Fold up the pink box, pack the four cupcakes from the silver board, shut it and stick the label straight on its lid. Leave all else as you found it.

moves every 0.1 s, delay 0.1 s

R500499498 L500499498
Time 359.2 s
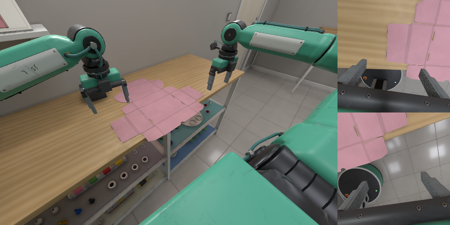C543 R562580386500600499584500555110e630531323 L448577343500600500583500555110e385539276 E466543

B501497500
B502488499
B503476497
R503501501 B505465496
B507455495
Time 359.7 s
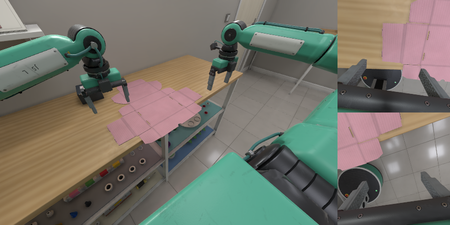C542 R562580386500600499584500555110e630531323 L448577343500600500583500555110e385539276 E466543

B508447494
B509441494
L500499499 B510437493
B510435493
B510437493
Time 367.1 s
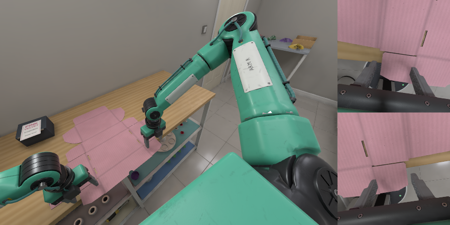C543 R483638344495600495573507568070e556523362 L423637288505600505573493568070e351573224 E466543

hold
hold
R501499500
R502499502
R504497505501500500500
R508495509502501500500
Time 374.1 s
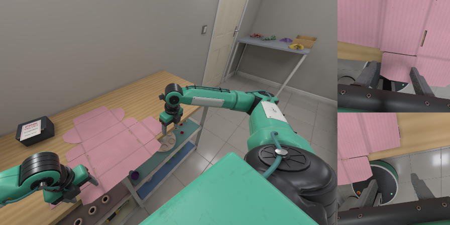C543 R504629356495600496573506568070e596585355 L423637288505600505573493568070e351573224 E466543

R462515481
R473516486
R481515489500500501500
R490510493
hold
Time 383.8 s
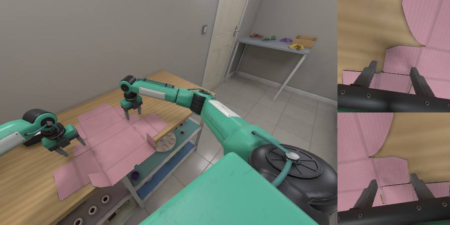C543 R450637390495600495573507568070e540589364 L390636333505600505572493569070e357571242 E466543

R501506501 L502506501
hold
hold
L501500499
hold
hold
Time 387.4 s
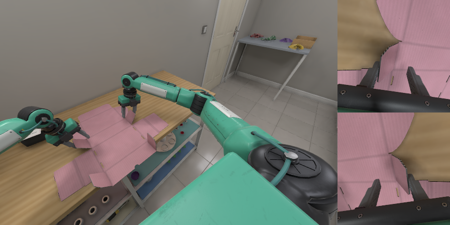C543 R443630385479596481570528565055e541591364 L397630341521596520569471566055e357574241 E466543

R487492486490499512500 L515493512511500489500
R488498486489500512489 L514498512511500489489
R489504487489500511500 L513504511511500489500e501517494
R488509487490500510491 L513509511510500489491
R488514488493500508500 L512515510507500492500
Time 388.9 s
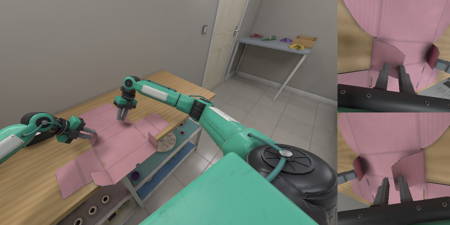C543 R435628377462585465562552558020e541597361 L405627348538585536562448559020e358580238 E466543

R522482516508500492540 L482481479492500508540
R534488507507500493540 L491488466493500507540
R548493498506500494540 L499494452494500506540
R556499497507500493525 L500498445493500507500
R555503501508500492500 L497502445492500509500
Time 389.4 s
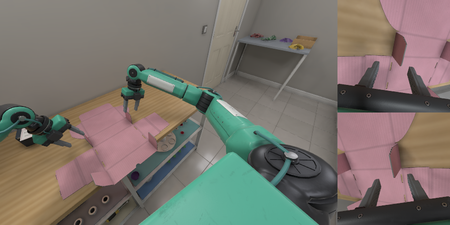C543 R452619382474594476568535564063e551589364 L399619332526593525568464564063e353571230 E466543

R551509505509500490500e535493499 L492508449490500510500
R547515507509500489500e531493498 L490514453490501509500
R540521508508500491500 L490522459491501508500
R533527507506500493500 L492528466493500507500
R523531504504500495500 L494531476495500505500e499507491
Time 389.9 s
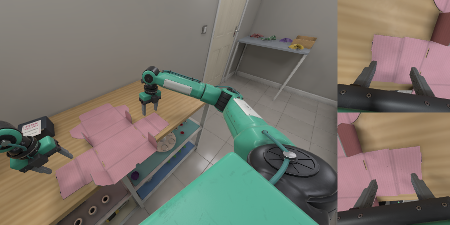C543 R477625385490599492572513568070e570587364 L394624307510599510572486568070e349568217 E466543

R515532502 L496532485497500503500e500509495
R507528501501500499500 L499528492e501510499
R504522500 L500523495e501509500
R501515499 L501515498
R501509499 L501510499
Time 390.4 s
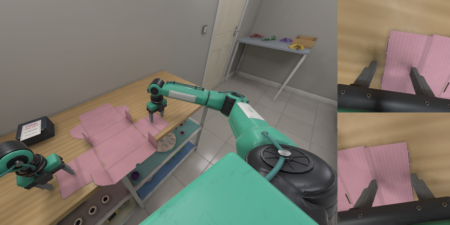C543 R485640387495600495573507568070e576591361 L392639299505600505572493569070e349572213 E466543

R500504499 L501505500
hold
hold
R500494500 L501498500
R501488501 L502492501
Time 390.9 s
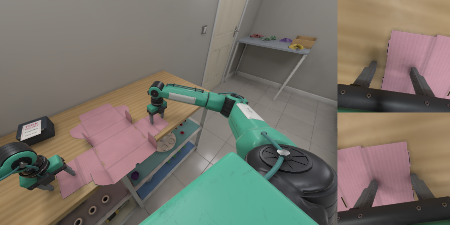C542 R485643387495600496573506568070e575592361 L392641299504600504572495569070e349573215 E466543

R502485501 L503488502
R504487501 L503488501
R504491502 L503491501
R503495502 L503495502
R502502502 L503502502
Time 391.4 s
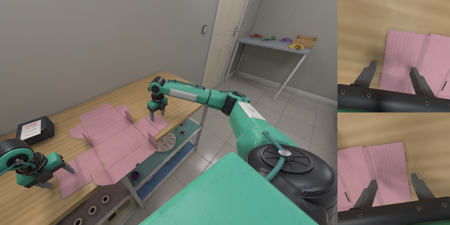C542 R486638388495600496573507568070e577590361 L393637300505600505572493569070e349571214 E466543

R501506501 L502506501
R501505500 L501505500
hold
hold
hold
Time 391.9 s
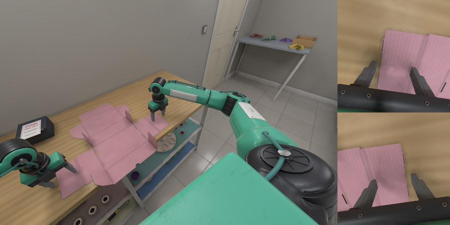C543 R487639389495600496573507568070e577590361 L394639301505600505572493569070e349572215 E466543

R500507498 L501507499
R499513497 L501513500
R498510496 L503511501498500502500
R496502496 L504507503497500503500
R495500496 L504506503
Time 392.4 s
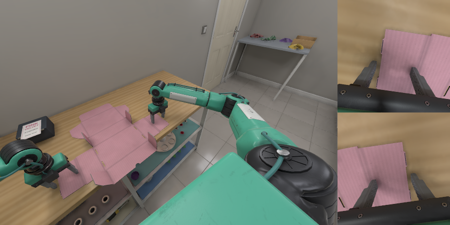C542 R486643388495600496573507568070e576592361 L394641301502600502572497569070e350573218 E466543

R496499496 L502506501500500500500
R497496497
R497492497
R497488497
R497485496
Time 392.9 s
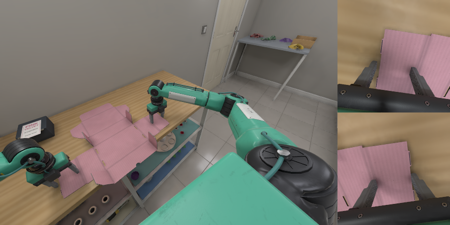C542 R485641388496600496573506568071e575592361 L394641302502600502572497569069e350573219 E466543

R495482494e496491504
R493479492e494491504
R490477490
R488477487
R485479485
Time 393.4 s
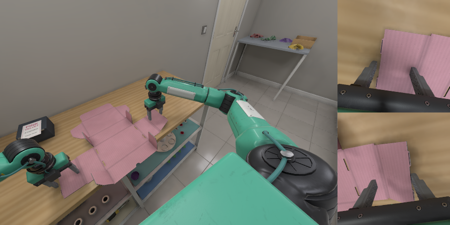C542 R482631385496600496573506568071e573588363 L394642302502600502572497569069e350574219 E466543

R486483486
R499489498498499502500
R512499511497499503500
R515521515500500500500
R510540510504500496528
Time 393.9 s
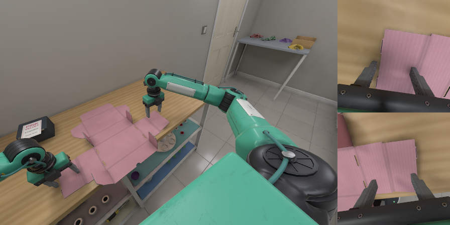C542 R482627385494600494572509568070e573587364 L395642302502600502572497569069e350574220 E466543

R503543502507500493500
R499533499508500492500
R497518498
hold
L503505502501500499500
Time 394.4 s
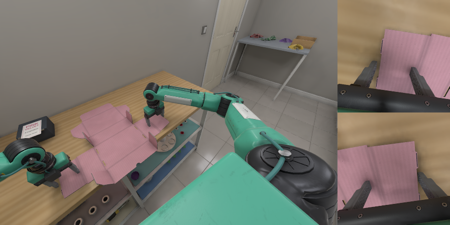C542 R483643386504600503572495569098e571592362 L395642302502600502572497569069e350574220 E466543

L505503503502500497500
L505500503
L505497503502500498500
L505491503
R501502499502501499500 L504486502
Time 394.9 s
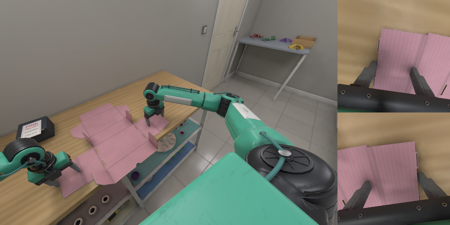C542 R483643386503600503572496569098e571592362 L396641303504600504572494569071e350574219 E466543

L505481504
L507479506
L510477509
L513477511
L515478513
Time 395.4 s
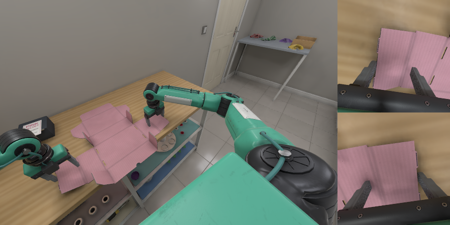C542 R483643386504600504573495568098e571592362 L398631305504600504572494569071e350570222 E466543

L515481512
L502488501502501498500
R501502499499500500500 L487499487503501497500
R502496501496500504500 L480520480503500497500e493506467
R504490502493500508486e513495499 L482538481502500498500
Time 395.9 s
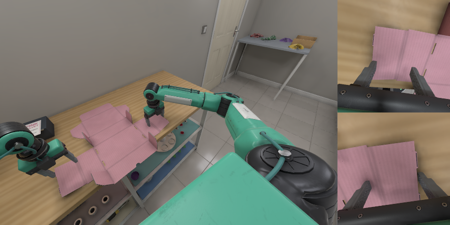C543 R483643385503600503573496568098e571592362 L399625306506600506572492568070e350568221 E466543

R504491502491500510500 L495536493503500498500
R501496500492500509500 L506523504504500497500
R500499499495500505500 L507510506503500497500
hold
L500500499
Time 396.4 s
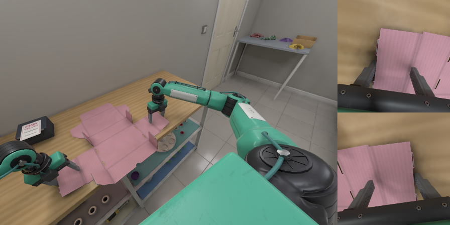C543 R484640386489599489572515568084e577591360 L396639303511599511572484568070e349574214 E466543

hold
hold
hold
R495486494498500503486 L508486507502500498500
R490472489496500505500 L515472515504500496500
R484464483494499506500 L521463519506500494500
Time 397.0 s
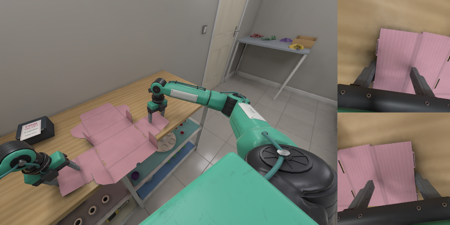C543 R484638386488599489572516567080e577591361 L397638304512599511571483568073e349573215 E466543

R480467479493499507494 L523464521507500492493
R479465480493500508500 L522465520507500492500
R479466478493500508492 L523466520508500492492
R480471477492499508500 L523471519508500492500
R480476478492499508492 L522477519508500492492
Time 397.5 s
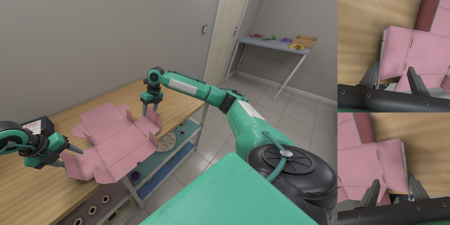C543 R474620377476595479569532565058e573589362 L408619314524595522568468565058e350570220 E466543

R479483478491500509500 L522483520509500491500
R477488477491500509491 L523488521509500491492e504505512
R476495476492500508500 L525494522508500492500
R476500476493500508493 L525499523507500492493
R477505477493500507500 L524505522507500492500
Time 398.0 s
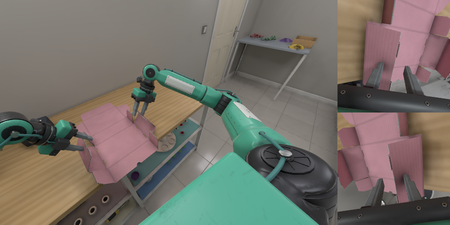C542 R463611367464587466563549559042e568592363 L418611324536587534563450560042e352572226 E466543

R478508478493500507496e490515496 L522508520507500493495
R480511480494500507500e492514496 L520511517506500494500
R484511483495500506500 L517512514505500495500
R491508490 L511509508503500497500
R500503498499500500496 L502503500501500499496
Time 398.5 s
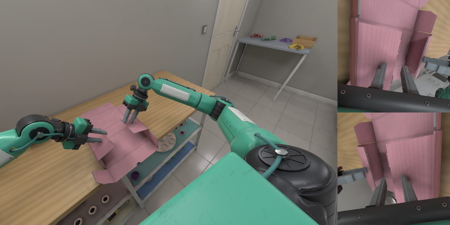C543 R451615356453577457556564553030e564599361 L430614335546577543556437553030e355580233 E466543

R515495512503500496500 L486495485497500503500
R529489525507500493500 L472488472494500507500
R535484531509500491500 L466483467491500510500
R532480529510500490500 L468480469490500510500e491472483
R526470524512500488500 L474470475489500512500
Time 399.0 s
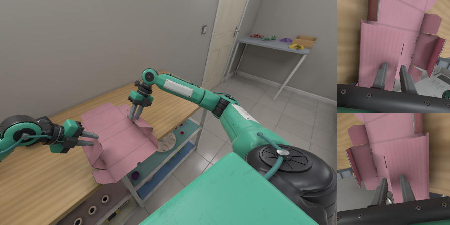C543 R458613362457581460559558556026e568593362 L424612329543581541559441556026e352575227 E466543

R520463516513498487534 L484462480488500513520
R515471498514483491500 L504472480490500513500
R512486482514467496500e489482506 L522489477493500511500
R511495474514460498500e494479505 L530501477496500510500
R511496474513459498500e497473505 L529506478497499510500
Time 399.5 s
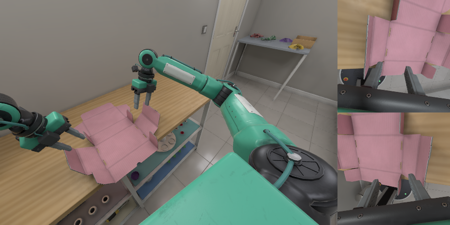C543 R470599367480595476550531581060e566580366 L419599316522595524569468565046e352560229 E466543

R511498473513459498500e498474504 L526512480498499509500
R509503472514459498500e497477503 L523518482499499508500
R506512470514460499500e497486502 L519522484499499507500
R503520468513462500500e495499501 L516524485500499506500
R501527467512465501500e493509500 L512524489500499505500
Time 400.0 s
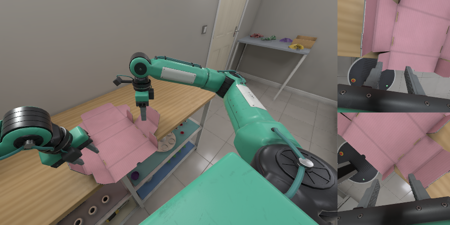C543 R474600353495600492479507598060e566568368 L432607306506598521572481567046e355558238 E466543

R499530468511469502500 L509522491501499504500
R499527473509476502500 L506519493501499504500
R499519480506482502500 L505514494
R500509489503490501500 L503507497
R500503495 L501502498
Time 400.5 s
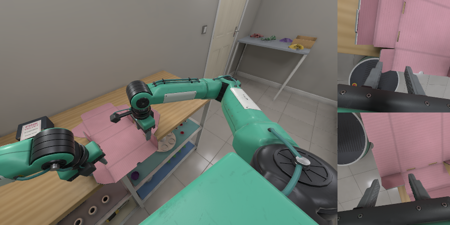C543 R474613339493600507436491576060e563574368 L436617302499598522572486568046e357562243 E466543

hold
hold
R496505504499501499500 L498501498501501500512
R490512509497501498500 L496504496503501500500
R486521512496500497500 L495508495503501499500
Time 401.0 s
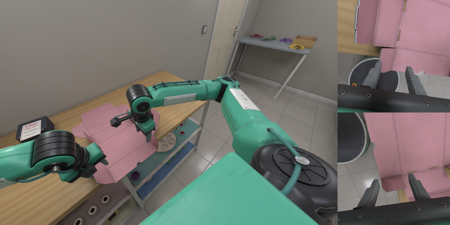C543 R474615338493599508432489572060e562575368 L437618302499597522572486568050e357563243 E466543

R485528513496500496500 L496510495503502499500
R486535512497500496500 L496511496503502499500
R488539510497501497500 L497511497503501499500
R493536506 L497511497502501499500
R498532502 L498511496502501499500
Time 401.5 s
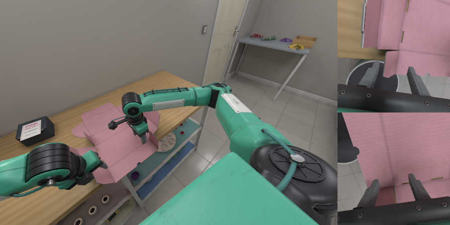C543 R466632345500600500432500573060e556582367 L434624300501596528574480565058e355567236 E466543

R500523500 L499511497502501500500
R500514499 L501510499502501500500
R500506499 L508508506502501498500
L513504512503501497500
R500502499 L514497513504501495500
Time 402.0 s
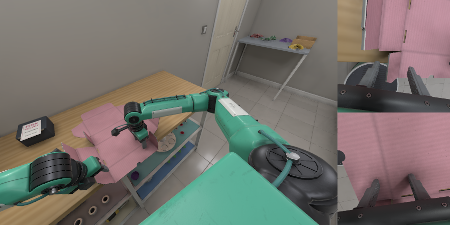C542 R466643346500600500432500574061e556587366 L434630300503595531575477563058e354572234 E466543

L513490511505501493494e501501501
L512489510506502491500e499499496
L512491510506502489491e498504492
Re500498501 L512496510505502487500e497512487
L512499511506503485489
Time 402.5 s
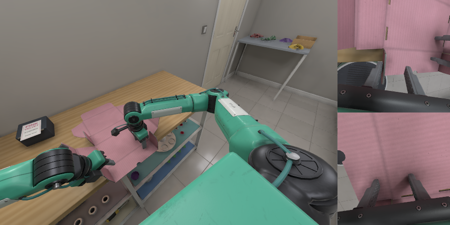C542 R466643346500600500432501574061e556587366 L441627307517590539572462558045e354573235 E466543

L511504511506502484500
L511509511505501485491
L512514511502501487500
L511518510499501491494
L510520508496500497500
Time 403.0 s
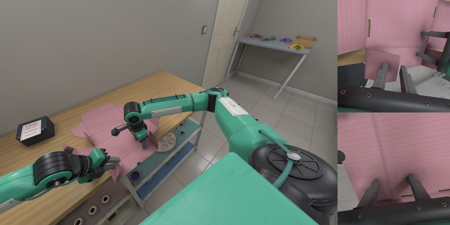C542 R466643346500600500432500574061e556586366 L447630313541579545560440552025e354583228 E466543

L507520505494500502500
L504512503496500503500
R500501499 L500500500498500502500
R500494499 L493484496498500502500
R500485499 L485468491497500503500
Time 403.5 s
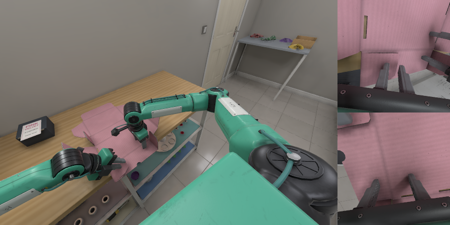C542 R466643346500600500432500574061e556586366 L450637316542582539560443556019e357586234 E466543

R502474497501500501500 L480463484496500505500
R506467495 L480468480494500508527e492469493
R510463492502500502500 L485479483493499511500e497472504
R513462490503500503500 L491489488494498514500e502476515
R515465488504500503500 L494493490494497517500
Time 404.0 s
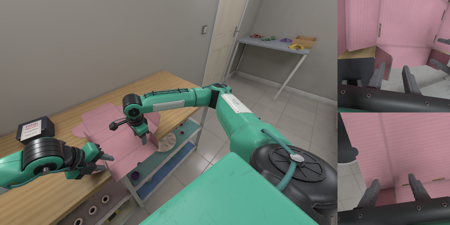C542 R468630344498600501432498573060e558581367 L441622309531590532566455561046e353572231 E466543

R516471488504500503500 L494492489494497519500
R514478488503500503500 L494492489494498518500
R511484490502500502500 L494493490495498516500
R506491494 L496496494
L499498497499499503500
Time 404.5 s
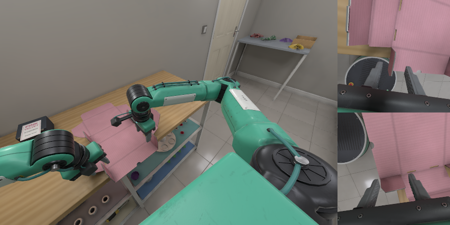C543 R474616338493599508433490573060e563575368 L437619303501597523572483567046e357561243 E466543

hold
hold
hold
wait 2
L501500498
hold
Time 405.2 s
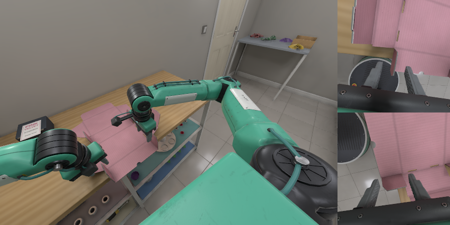C543 R475615338493599507433490573060e563574368 L437618303498598522572486568046e358560244 E466543

hold
hold
L502511500
R499500500 L504522501
L504528502
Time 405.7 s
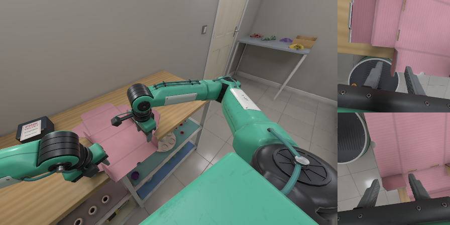C542 R475615338493599507433490573060e563574368 L438622303498598522572486568046e358561245 E466543

L504528502500500500489
L503524501
L502519500501501500489
L502512500
L501506500500500500475
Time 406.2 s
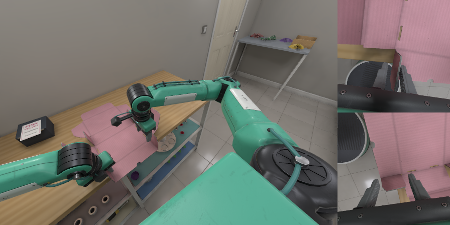C543 R474615338493599507433490573060e563574367 L439634304498598522573486567025e360570247 E466543

hold
R500499499
L500500499
hold
L500499500496500498500
L499497501491500496500
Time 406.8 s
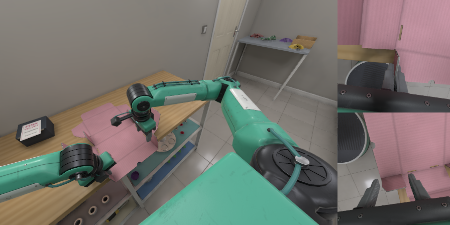C543 R474615338493599507433490573060e563574368 L439635304499598522572486568002e360571247 E466543

L498496503484500493500
L496495505479501490500
L496495507476502488500
L495496507476502487500
L496497507477502487500
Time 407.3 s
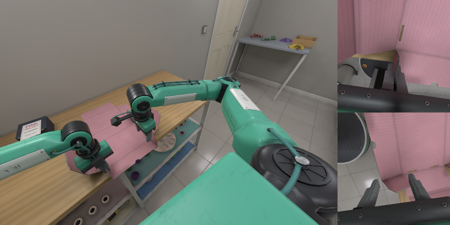C542 R474615338493599507433490573060e563574368 L437632307514598488573498568002e361570250 E466543

R500500499501499501500 L495498507477503486500
R498502497503499502500 L495499507477503486500
R496506495504500504500 L495500507479503485500
R493511493507501507500 L495502507480502484500e516516517
R492516492510501510490 L494503507481502484500
